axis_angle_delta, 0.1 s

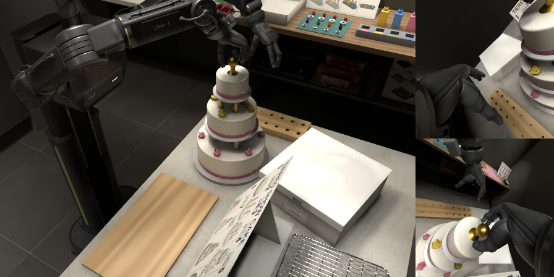R 561 92 1282, 0 0 -100, 64 77 0, 43, tips 13 11 104, 20 67 105, 5 67 105, -8 34 55, -18 33 49. L 589 267 1209, 0 0 -100, -96 27 0, 81, tips 12 11 103, 20 -89 104, 6 -90 105, -8 -34 56, -18 -33 50. Base. Camera 949 -733 1811, -37 64 -67, 88 48 -2

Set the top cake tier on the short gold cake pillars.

right position: 0.0 0.0 0.2; gripper: 4.6; thumb: 0.0 -0.3 0.0; index: 0.0 0.3 0.0; middle: 0.0 0.3 0.0; ring: 0.0 0.0 -0.1; little: 0.1 0.0 0.0
left position: 0.0 0.0 0.0; rotation: 1.00 0.03 0.03 0.1; thumb: 0.0 0.0 0.0; index: 0.0 0.0 0.0; middle: 0.0 0.0 0.0; ring: 0.0 0.0 0.0; little: 0.0 0.0 0.0
base: 0.0 0.0 0.0
